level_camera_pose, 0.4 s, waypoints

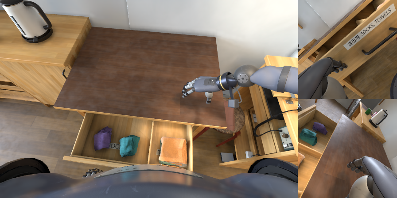R 214 577 311, 0 100 0, -94 0 34, 95, tips 15 -8 124, 21 102 125, 4 102 126, -12 102 122, -28 102 104. L -249 802 -36, 6 96 27, -20 28 -94, 96, tips 15 12 123, 21 -104 125, 4 -106 125, -12 -107 122, -28 -104 102. Base. Head 0 62. Camera 1496, 0 88 47, 100 0 0
R553644328500600500406500534095t500500500i500500500m500500500r500500500l500500500 L438701241506596527480528406096t500500500i500500500m500500500r500500500l500500500 B500500500 E500500

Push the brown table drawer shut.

Rl500500501 L438700245506596527480528406096i500498500m500499500l500499500
